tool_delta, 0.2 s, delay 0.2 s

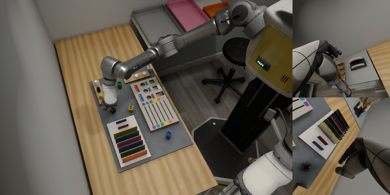R -200 983 629, -44 89 12, 29 26 -92, 3, tips 16 37 134, 17 65 135, 7 47 80, -11 43 71. L 235 599 141, 0 100 0, 81 0 59, 104, tips 9 10 133, 25 -112 135, 7 -113 135, -11 -113 131. Base. Camera 1156, 0 82 57, 100 0 0

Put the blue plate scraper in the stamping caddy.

R541534490471534506501t500500500i501500500m500500500r501500501 L500500500500500500500 B500500500
